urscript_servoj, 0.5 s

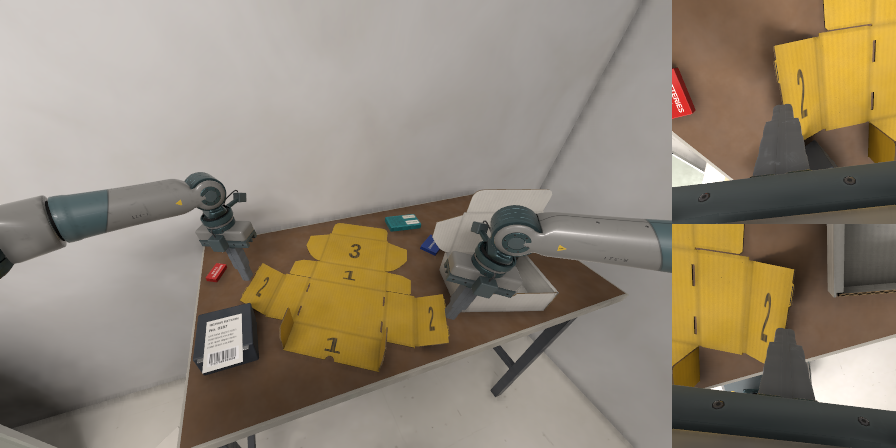R joints 93 66 -104 126 -94 71 -102, 478 -307 73, 4 14 -99, -29 -94 -15, 0. L joints 88 40 -97 94 -85 77 -144, 633 197 74, -5 -15 -99, -29 -94 15, 0. Torso joints 726. Base. Camera 140 -7 615, 79 -6 -61, -8 -100 0
servoj([1.6151, 1.1488, -1.8171, 2.2056, -1.6492, 1.2468, -1.7830]) # right
rq_move(255) # right
servoj([1.5398, 0.6897, -1.6878, 1.6320, -1.4778, 1.3422, -2.5172]) # left
rq_move(255) # left
set_torso([0.726])
set_base([0.000, 0.000, 0.0000])

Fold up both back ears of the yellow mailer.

servoj([1.6075, 0.8529, -1.8531, 1.8406, -1.6181, 1.3052, -1.8497]) # right
servoj([1.5292, 0.3682, -1.7331, 1.2886, -1.5531, 1.3792, -2.5191]) # left
set_torso([0.725])
set_base([0.000, 0.000, 0.0005])
